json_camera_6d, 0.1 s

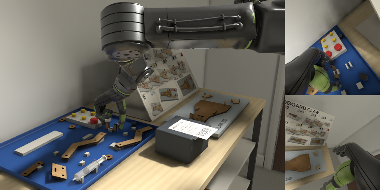R 328 -255 1000, 0 94 33, -29 -32 90, 96, tips 15 -12 123, 21 106 124, 4 106 125, -13 107 122, -28 104 102. L -98 91 1008, 0 94 33, 85 17 -49, 32, tips 15 -14 124, 14 -79 125, 7 -43 74, -10 -40 66, -21 -39 59. Base. Camera 450, 0 -94 -33
{"right": {"position": [0.328, -0.255, 1.000], "rotation": [-0.957, 0.094, -0.275, -0.291, -0.317, 0.903], "gripper": 0.096, "thumb": [0.015, -0.012, 0.123], "index": [0.021, 0.106, 0.124], "middle": [0.004, 0.106, 0.125], "ring": [-0.013, 0.107, 0.122], "little": [-0.028, 0.104, 0.102]}, "left": {"position": [-0.098, 0.091, 1.008], "rotation": [0.523, -0.284, 0.804, 0.852, 0.173, -0.493], "gripper": 0.032, "thumb": [0.015, -0.014, 0.124], "index": [0.014, -0.079, 0.125], "middle": [0.007, -0.043, 0.074], "ring": [-0.010, -0.040, 0.066], "little": [-0.021, -0.039, 0.059]}, "base": [0.000, 0.000, 0.000]}

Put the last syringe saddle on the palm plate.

{"right": {"position": [0.328, -0.255, 0.999], "rotation": [-0.957, 0.094, -0.275, -0.291, -0.317, 0.903], "gripper": 0.096, "thumb": [0.015, -0.012, 0.123], "index": [0.021, 0.106, 0.124], "middle": [0.004, 0.106, 0.125], "ring": [-0.013, 0.107, 0.122], "little": [-0.028, 0.104, 0.102]}, "left": {"position": [-0.098, 0.094, 1.008], "rotation": [0.523, -0.284, 0.804, 0.852, 0.174, -0.493], "gripper": 0.032, "thumb": [0.015, -0.014, 0.124], "index": [0.014, -0.079, 0.125], "middle": [0.007, -0.043, 0.074], "ring": [-0.010, -0.040, 0.066], "little": [-0.021, -0.039, 0.060]}, "base": [0.000, 0.000, 0.000]}
